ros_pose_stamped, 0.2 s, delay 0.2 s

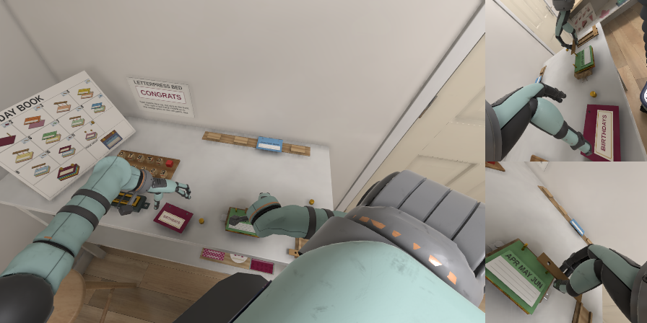R 257 -305 886, -1 -1 -100, 62 -78 0, 15, tips 13 25 104, 18 53 105, 3 53 105. L 457 -111 904, 0 0 -100, 27 96 0, 81, tips 13 10 103, 18 -89 104, 3 -90 105. Base. Head -40 49. Camera 63 -52 1499, 49 -42 -76, -64 -77 1
right_pose: {position: {x: 0.2570, y: -0.3046, z: 0.8855}, orientation: {x: 0.944, y: 0.330, z: -0.004, w: 0.003}}
right_gripper: {position: 0.0146}
right_thumb: {thumb_x: 0.0130, thumb_y: 0.0254, thumb_z: 0.1041}
right_index: {index_x: 0.0180, index_y: 0.0525, index_z: 0.1053}
right_middle: {middle_x: 0.0034, middle_y: 0.0527, middle_z: 0.1053}
left_pose: {position: {x: 0.4574, y: -0.1109, z: 0.9042}, orientation: {x: -0.136, y: -0.991, z: -0.002, w: 0.001}}
left_gripper: {position: 0.0806}
left_thumb: {thumb_x: 0.0127, thumb_y: 0.0103, thumb_z: 0.1033}
left_index: {index_x: 0.0178, index_y: -0.0890, index_z: 0.1043}
left_middle: {middle_x: 0.0034, middle_y: -0.0895, middle_z: 0.1053}
base: {forward: 0.0000, left: 0.0000, turn_left: 0.000}
head: {pan: -0.698, tilt: 0.850}

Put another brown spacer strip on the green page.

right_pose: {position: {x: 0.3055, y: -0.2827, z: 0.8749}, orientation: {x: 0.942, y: 0.336, z: -0.001, w: 0.004}}
right_gripper: {position: 0.0002}
right_thumb: {thumb_x: 0.0136, thumb_y: 0.0307, thumb_z: 0.1030}
right_index: {index_x: 0.0178, index_y: 0.0490, index_z: 0.1044}
right_middle: {middle_x: 0.0034, middle_y: 0.0513, middle_z: 0.1047}
left_pose: {position: {x: 0.4577, y: -0.1109, z: 0.9043}, orientation: {x: -0.136, y: -0.991, z: -0.002, w: 0.001}}
base: {forward: -0.0001, left: 0.0000, turn_left: 0.000}
head: {pan: -0.697, tilt: 0.851}
